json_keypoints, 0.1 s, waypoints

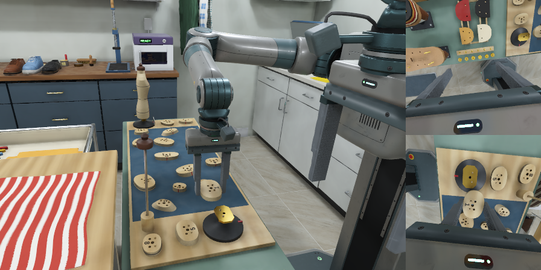R 545 -9 84, 0 1 -100, 100 -7 0, 57. L 474 352 298, 0 0 -100, 0 -100 0, 128. Base. Camera 741 579 509, -25 -88 -40, -96 26 3
{"right": {"points": [545.3, -9.2, 204.5, 506.4, -5.7, 84.6, 583.3, -11.5, 84.3]}, "left": {"points": [473.9, 352.3, 417.8, 473.7, 278.3, 297.8, 473.6, 426.3, 297.9]}, "base": [0.0, 0.0, 0.000]}

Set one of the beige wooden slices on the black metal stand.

{"right": {"points": [541.0, 25.8, 217.5, 504.7, 28.6, 97.7, 576.4, 23.1, 97.4]}, "left": {"points": [473.9, 352.5, 417.7, 473.8, 278.6, 297.6, 473.6, 426.6, 297.7]}}
